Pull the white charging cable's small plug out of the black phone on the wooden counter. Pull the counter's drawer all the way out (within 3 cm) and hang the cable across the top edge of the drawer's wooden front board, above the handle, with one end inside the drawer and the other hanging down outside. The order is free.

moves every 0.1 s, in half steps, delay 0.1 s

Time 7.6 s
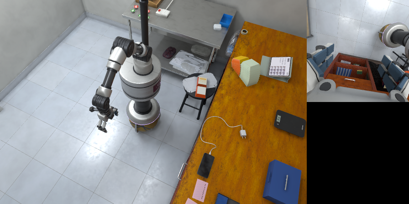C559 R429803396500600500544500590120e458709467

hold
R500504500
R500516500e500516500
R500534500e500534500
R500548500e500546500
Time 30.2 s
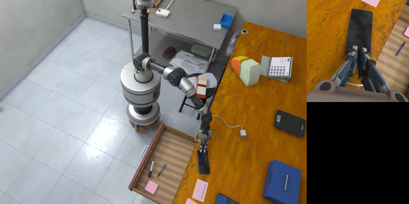C559 R587862373498581441401505511010e539770462

hold
hold
R498502501492502501500
R499502503482502504500
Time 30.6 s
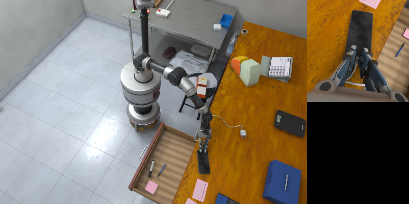C559 R588862373498579439401505510018e539770462

R500502504476502504500
R500502504472502506500
R500504504468502506500
R502504504468502506500
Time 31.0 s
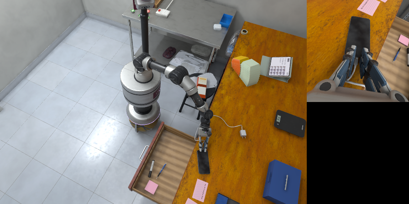C559 R587861374494566425401504511018e543770466

R502504504468500506500
R502504504469500505500
R501504502474500505500
R501504502481502502500
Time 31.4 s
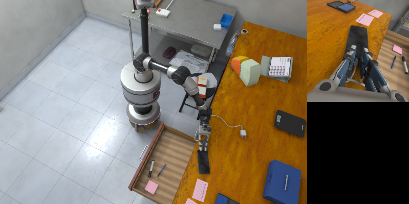C559 R588862374492547412401502510018e547776468

R500502500489502500500
R500502500
hold
R500502500500500500482
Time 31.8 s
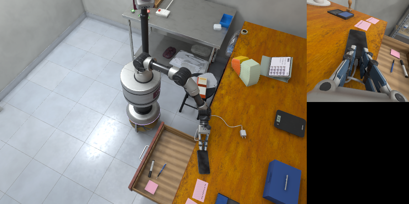C559 R588862375491540409401502511018e548778469

hold
hold
hold
hold
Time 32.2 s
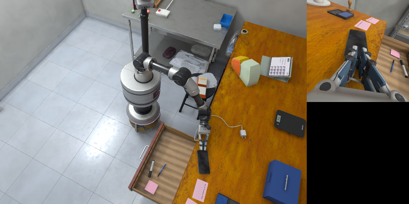C559 R588862375491540409401502511011e548778469

hold
R500502500502498499500
R499504498512498497500
R498508496523500497500
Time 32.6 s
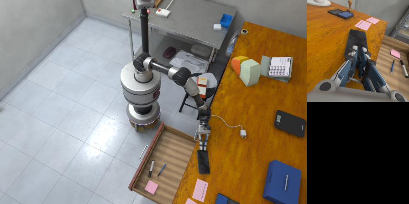C559 R588862375491541409401502510010e548778469

R498512495532500494500
R497514493539498494500
R497518493542498492500
R497520493542498492500
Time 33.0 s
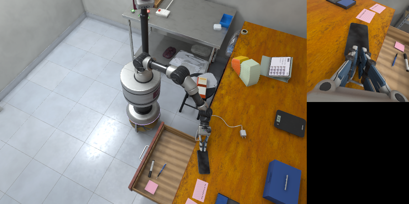C559 R587862373495564423401504511010e543771466

R498520495542498492500
R498520495542498492500
R497520493541498493500
R499520492538498492500
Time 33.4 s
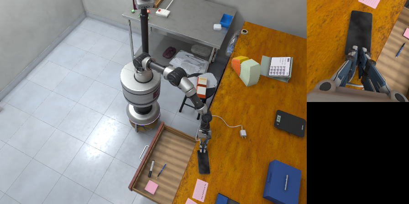C559 R587862372500584445401507511010e538771461

R499520492538496492500
R498520490538496492500
R499518492534496493500
R498518496526496495500
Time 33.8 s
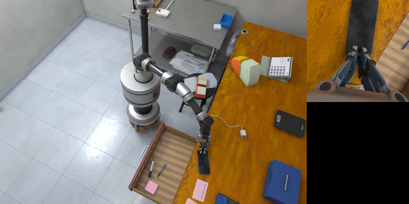C559 R587862371506595468401510511010e534782453

R501512506511498500500
R500506515499500503500
R503500521494502505500
R503494521493502503500
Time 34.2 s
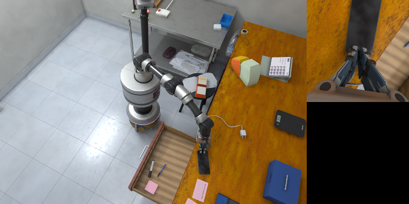C559 R587862373506595471401509510010e534780454

R501492513
R500494504498500501500
hold
hold
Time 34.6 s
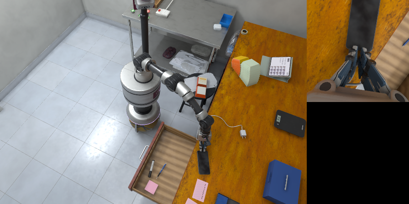C559 R588862374505595468401509510010e535777455

hold
R500498500
hold
R501498502
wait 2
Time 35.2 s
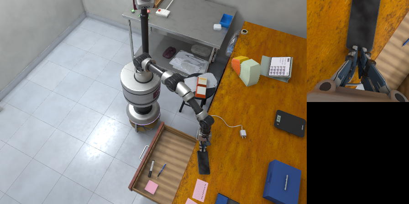C559 R588861375505595468401509510010e535776456

hold
R501474508499500498500
R501442517498498495500
R504410524493496490500
